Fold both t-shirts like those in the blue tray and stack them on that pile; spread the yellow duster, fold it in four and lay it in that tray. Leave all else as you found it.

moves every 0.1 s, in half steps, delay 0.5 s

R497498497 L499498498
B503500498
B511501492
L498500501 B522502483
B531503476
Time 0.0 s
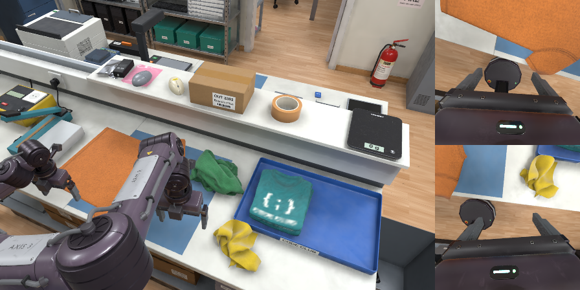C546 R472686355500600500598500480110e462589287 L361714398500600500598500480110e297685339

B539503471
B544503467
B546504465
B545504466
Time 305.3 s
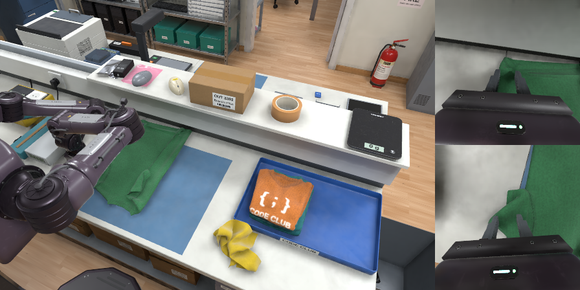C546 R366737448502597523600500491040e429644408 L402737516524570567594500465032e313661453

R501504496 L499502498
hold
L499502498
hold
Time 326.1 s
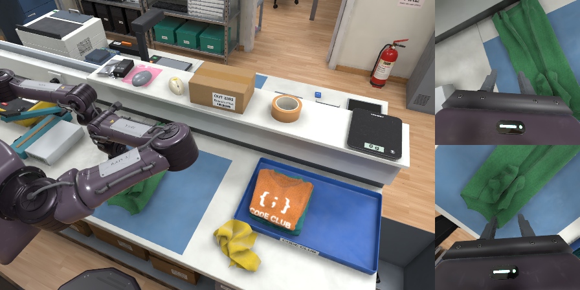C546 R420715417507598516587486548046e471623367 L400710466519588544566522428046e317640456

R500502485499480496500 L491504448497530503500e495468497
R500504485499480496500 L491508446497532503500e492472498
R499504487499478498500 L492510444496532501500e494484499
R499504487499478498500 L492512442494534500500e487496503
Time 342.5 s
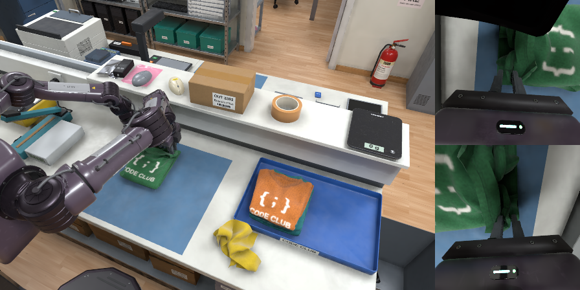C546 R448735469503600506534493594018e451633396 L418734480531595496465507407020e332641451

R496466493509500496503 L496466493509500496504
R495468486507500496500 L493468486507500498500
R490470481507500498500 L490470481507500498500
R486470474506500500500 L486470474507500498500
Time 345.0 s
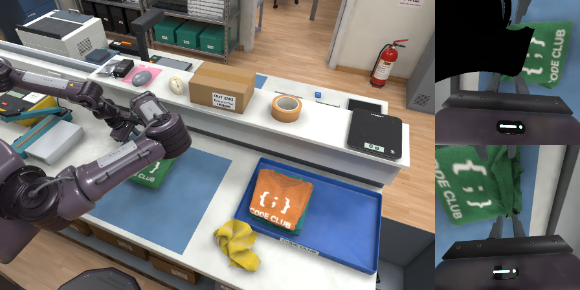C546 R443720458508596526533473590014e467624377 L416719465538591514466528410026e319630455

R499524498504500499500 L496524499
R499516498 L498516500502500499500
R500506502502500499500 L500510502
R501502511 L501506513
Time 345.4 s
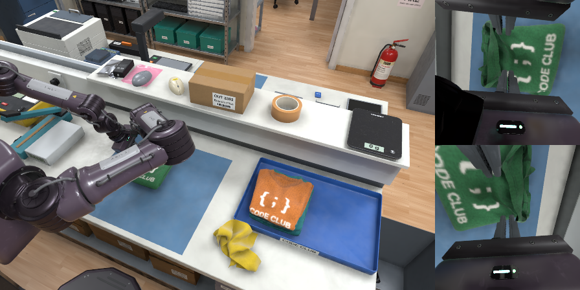C546 R441727454507595530533469589007e468627375 L418726458539590517467531411003e322633455

R506500518 L504502524
R508496527 L508500533
R511496530 L509500535e516498496
R511498528 L509500535e516500496
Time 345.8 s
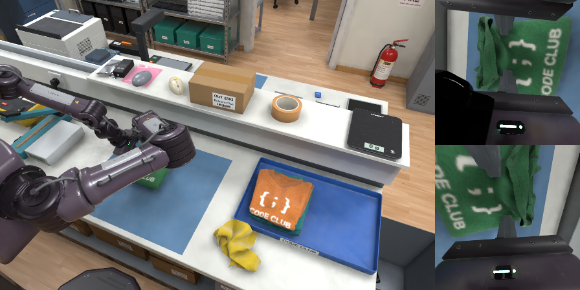C546 R441732454508594532533467588000e469630375 L418731458540589519467534412000e323636455

R511500528 L510498534
R510502527e483502525 L509500531
R510504527 L509500531
R510504525 L506502533
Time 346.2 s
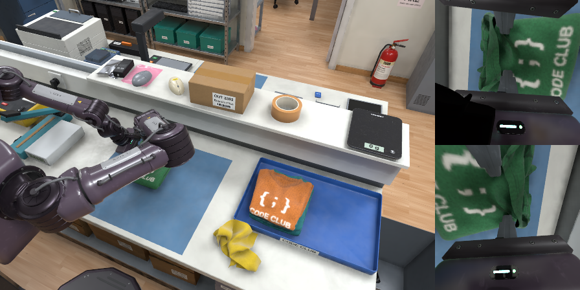C546 R442732458508594533533466588000e468631377 L419733463540589519467534412000e324638455

R508504525 L507504531
R510508525 L507506531
R510510525 L507506529
R509508521 L508506527
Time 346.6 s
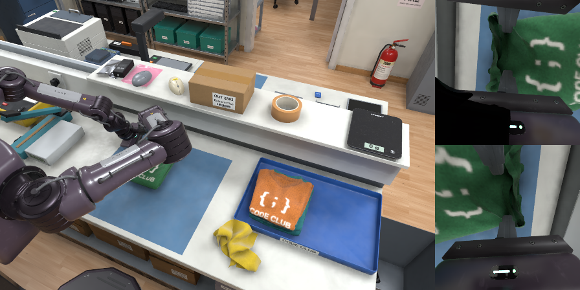C546 R445733464508594533533466588000e465631381 L422733471541589519467534412000e326638454

R506504518 L505502522502500499500
R504498516505500497500 L502498515505500497500
R503492513507500496500 L501492511507500498500
R502486507509500496500 L500488508509500496500
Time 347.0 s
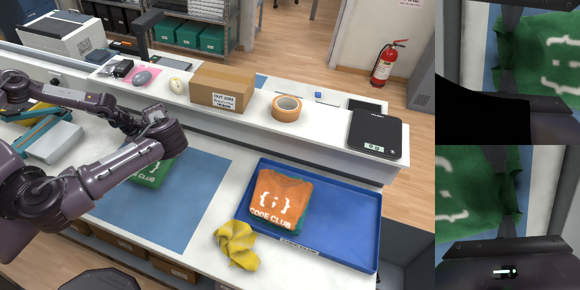C546 R448735471508594533533466588000e462633385 L424734478540589519467534412000e329640453

R501480502509500496500 L499482504511500497500
R497472495509500498500 L497472497509500498500
R493466488507500498500 L495464488505500497500e493478504
R490462481 L490462483503498497500e491472504
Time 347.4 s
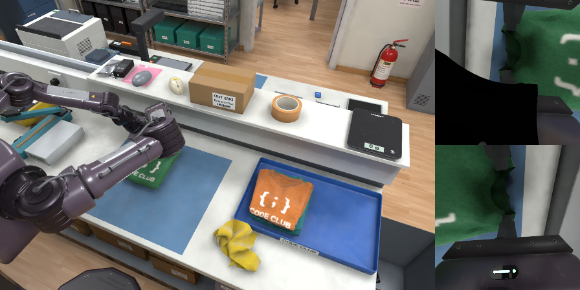C546 R450736475509594534533465588000e460635387 L426735484541589520467535412000e331641452

R486460476502500499514 L489462477502500499514e489476503
R484466467500500500508e508478484 L487466470500500500508
R481468460496500501518e509480482 L483468461498500501518
R477470453493500502500e509482482 L481468452495500503500
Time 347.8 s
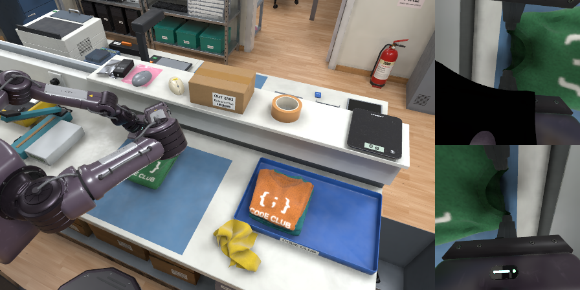C546 R450732476511591540532459585000e463633384 L426732485543586526468542415000e329639452

R475472446493500502521 L479474445493500502520
R475474444493500502500 L480474441491500502500
R474476448491500502509 L480478443491500504530
R477482455491500504500 L483482452493500504500
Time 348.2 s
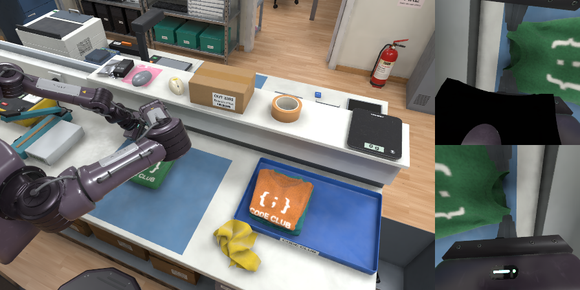C546 R448725471511590542531457585000e466628379 L425724480544586528469543415000e326633454

R482488464493500502500 L485488463493500502500
R489496479496500501500 L491494477
hold
R498498500
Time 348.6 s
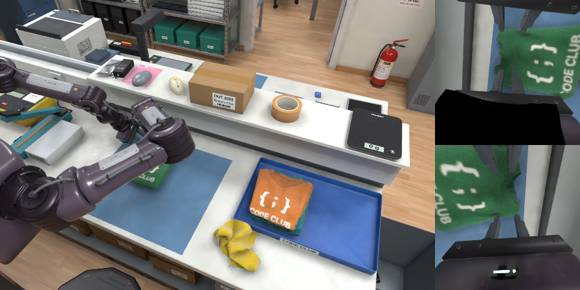C546 R443718460510592538532461586031e469624373 L421718468542587524468539414024e322629455

hold
L496498499
hold
hold
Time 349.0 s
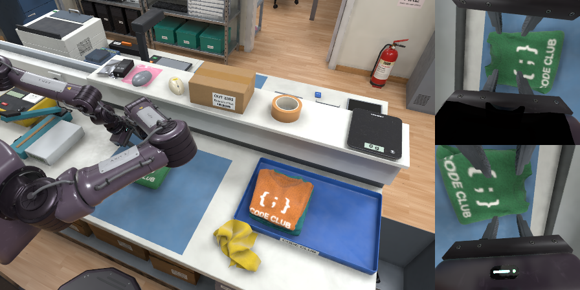C546 R440716452508594533532466588040e470623370 L419715461541589520468535412040e320627455

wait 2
R489502479500502498503 L484500483500502500503
R482506456499504498506e504498491 L470504465500502500507e485494502
R476510442499504498500e505498487 L459510450500502500500
R475514438500504498504e508506484 L456514445500504500510
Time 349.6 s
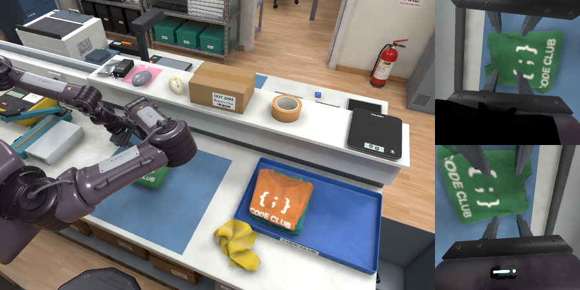C546 R440716452508594533533466588040e470623370 L418715460541589520468534412040e320627455

R475520438499504498500e507508487 L458518448500504500500
R477524445499504498500 L462522453
R482526456 L472526464500502500500
R487528470499502498500 L480530472
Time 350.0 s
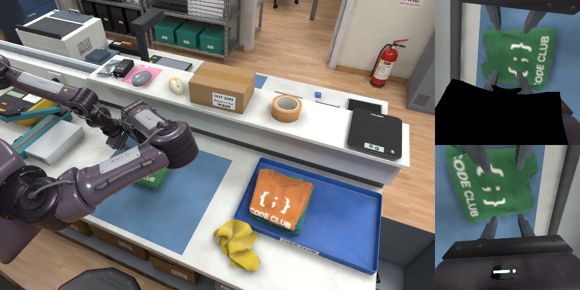C546 R439717448509594532534466588046e471623369 L416716457541589519467534412040e318627455

R490534481 L488536481
R491542485 L493542488
R494546490 L494544492
R496544493 L494544490
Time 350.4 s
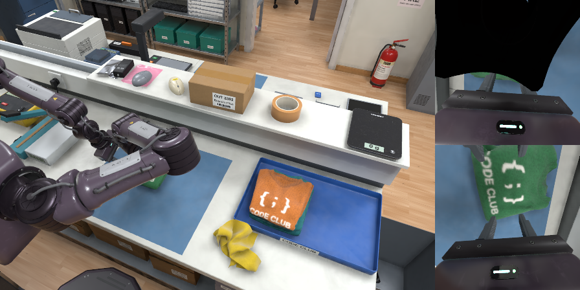C546 R433722434512594532536466587050e472624365 L406721445541589518465534413050e314628456

R495534495e497514512 L495534495e509518498
R497524497 L497526497
R498518500 L498518500500500500500
R497516497e502522500 L496516499
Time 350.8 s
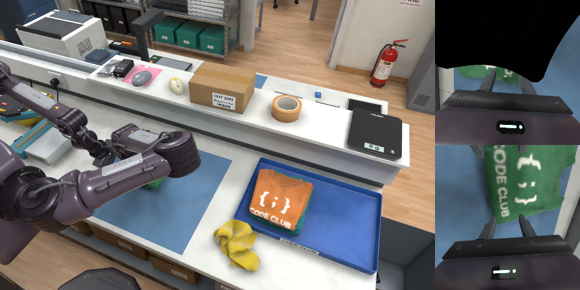C546 R432729430513594531536466587050e473628366 L404728441541589518464534413050e314633457

R497510497e503524495 L498510500
R498506500e503518497 L499506498
R500504500
hold
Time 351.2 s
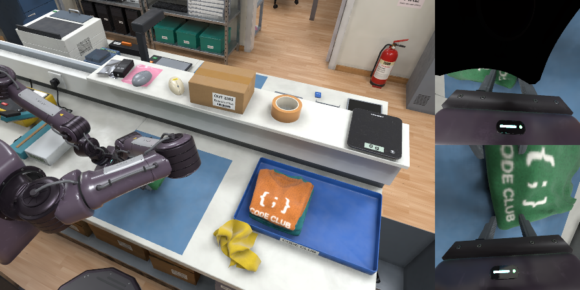C546 R431738429513594531536466587050e472632368 L404737440541589518464534413050e316637457

hold
hold
R500504502502500500490 L500504500500500500494
R501504502502500500490 L500504502500500500487
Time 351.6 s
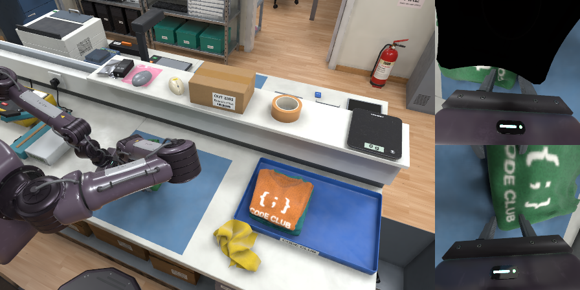C546 R431739429513594531536466587049e473636368 L404739440541589518464534413049e317638456

R503504505502500499490 L501504504
R502504507500500498500 L501504504500500500479
R504504507 L502504507
R501502504500500500490 L502500507500500498490
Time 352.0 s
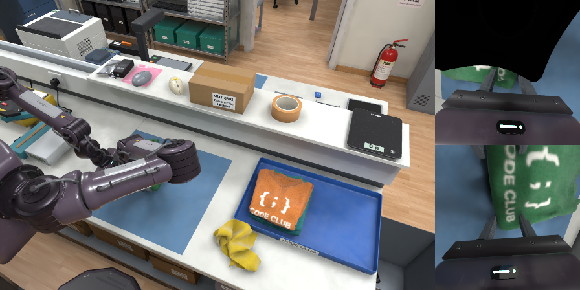C546 R431739429513594531536466587049e473636367 L404739440541589518464534413049e317638456

R502500507502500499490 L500498502500500498490
R502500507502500499490 L500498502500500500490
R502502507502500499490 L501498504500500500490
R501500504502500500490 L501498504500500500490
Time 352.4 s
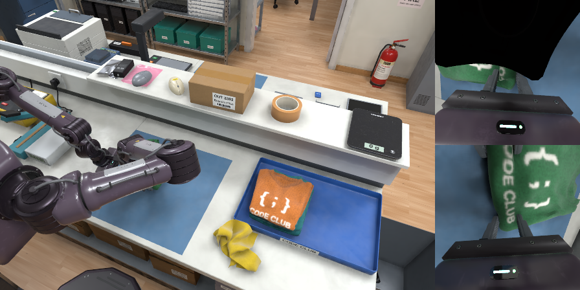C546 R431740430513594531536466587040e473636368 L404739441541590518464534413032e317638456

R501498504500500500490 L498498501500500500491
R501498504500500498490 L500498502500500500491
R499498504500500498490 L499500504500500500490
R499498504500500500490 L499500504500500500494
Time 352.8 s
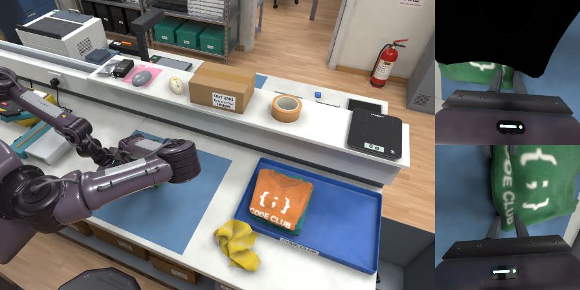C546 R432740431513594531536466587030e473636368 L405739442541589518464534413019e317639456

R500498502500500500490 L500500502500500500494
L498500500502500500495
R499500498500500500493 L498500500
R499500498500500500493 L498500500500500500500
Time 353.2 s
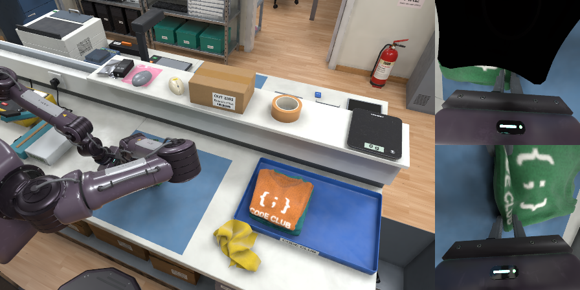C546 R433740432513594531536466587022e473636368 L405739443541589518464534413011e317638456

R498500500500500500493
R498500500500500500495
R499502498500502500495
R499502498500502500495
